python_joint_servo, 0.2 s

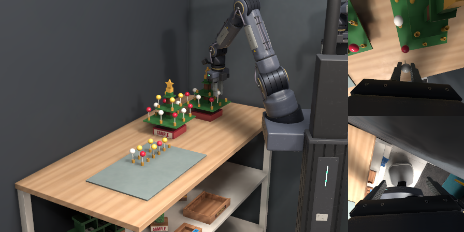R joints -24 9 5 103 -18 79 35, 358 -119 360, 0 0 -100, 0 -100 0, 110. L joints 8 15 -34 113 -6 41 7, 334 434 172, 5 -3 -100, 69 -73 6, 23. Torso joints 572. Base. Camera -2098 464 962, 93 7 -35, 8 -100 0
right.servo_j([-0.427, 0.154, 0.094, 1.805, -0.323, 1.375, 0.615])
right.gripper.move(0.110)
left.servo_j([0.139, 0.254, -0.594, 1.971, -0.103, 0.707, 0.118])
left.gripper.move(0.023)
torso.move(0.572)
base.move(0.000, 0.000, 0.000)

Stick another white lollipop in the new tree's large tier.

right.servo_j([-0.426, 0.154, 0.094, 1.807, -0.323, 1.373, 0.615])
left.servo_j([0.086, 0.377, -0.575, 1.841, -0.040, 0.737, 0.220])
left.gripper.move(0.022)
